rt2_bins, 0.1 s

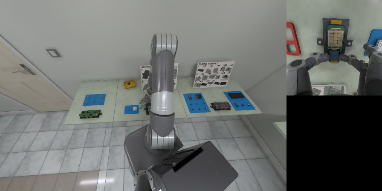R 413 -170 42, 0 1 -100, 42 91 1, 26, tips 0 -26 157, 30 94 176, 0 23 161, -30 95 176. Base. Head -28 55. Camera 4 122 916, 51 -27 -82, -47 -88 0

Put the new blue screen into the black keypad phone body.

0 129 128 127 128 128 128 237 128 128 128 128 128 128 128 128 128 128 128 128 128 128 128 128 128
